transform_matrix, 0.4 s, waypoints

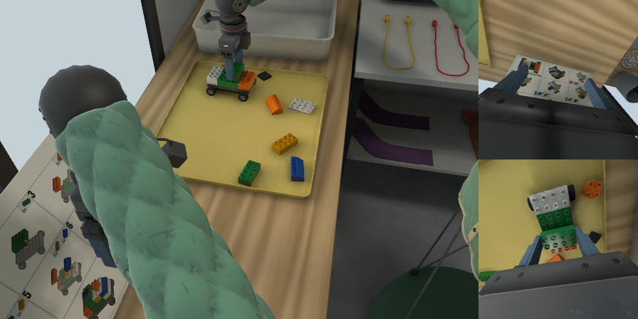R 771 -362 81, 0 0 -100, -13 -99 0, 62. L 775 321 288, 0 0 -100, 0 100 0, 110. Camera 539 631 780, 15 -67 -73, -98 -20 -3
right matrix: 0.992 -0.129 -0.001 0.771 -0.129 -0.992 -0.002 -0.362 -0.001 0.002 -1.000 0.081; gripper: 0.062
left matrix: -1.000 0.000 -0.002 0.775 0.000 1.000 0.002 0.321 0.002 0.002 -1.000 0.288; gripper: 0.110

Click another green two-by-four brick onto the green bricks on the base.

right matrix: 0.992 -0.129 0.000 0.770 -0.129 -0.992 -0.001 -0.365 0.000 0.001 -1.000 0.077; gripper: 0.050
left matrix: -1.000 0.000 -0.001 0.774 0.000 1.000 0.002 0.321 0.001 0.002 -1.000 0.288
